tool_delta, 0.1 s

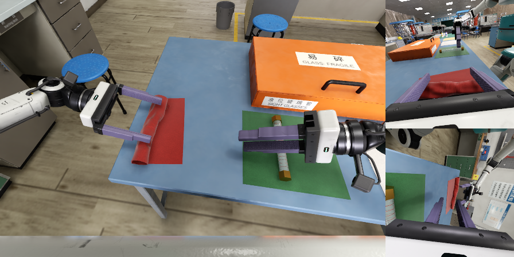R 128 368 221, -88 42 22, -42 -91 6, 39. L -115 403 319, 95 28 -11, -11 -1 -99, 128. Base. Head 0 55. Camera 459, 0 82 57, 100 0 0

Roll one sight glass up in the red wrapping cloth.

R500500500 L494500502497503503500 B500500500
